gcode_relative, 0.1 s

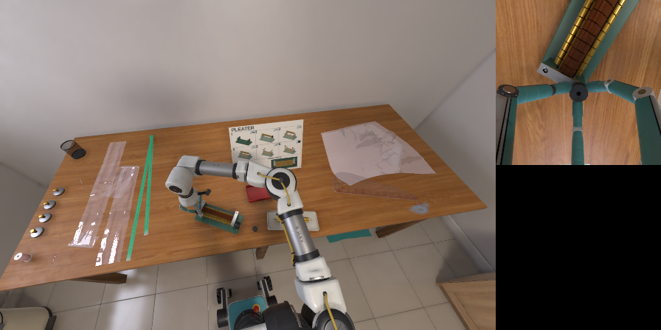R 544 155 898, 0 0 -100, -86 50 0, 20, tips 0 -16 198, 14 10 199, -15 7 198. Camera 166 -17 1761, 57 -12 -82, -20 -98 0

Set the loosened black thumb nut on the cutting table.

G91 G1 X0.0 Y-0.4 Z0.1 A-0.1 B0.0 C11.9 S5.1
M100 (index) -1.2 -0.9 -0.6
M100 (middle) 1.0 -0.4 -0.5
